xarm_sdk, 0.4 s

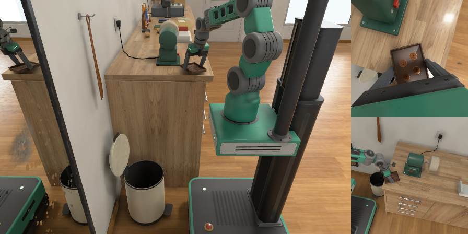R 242 -423 942, 16 -29 -94, -88 -48 0, 100. Camera 343 914 1432, 0 -85 -53, -100 0 1
arm.set_servo_cartesian([241.9, -423.4, 941.8, 179.8, -19.5, -61.3])
arm.set_gripper_position(769)

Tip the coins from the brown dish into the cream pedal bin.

arm.set_servo_cartesian([247.5, -408.4, 984.4, 179.8, -19.5, -61.1])
arm.set_gripper_position(693)
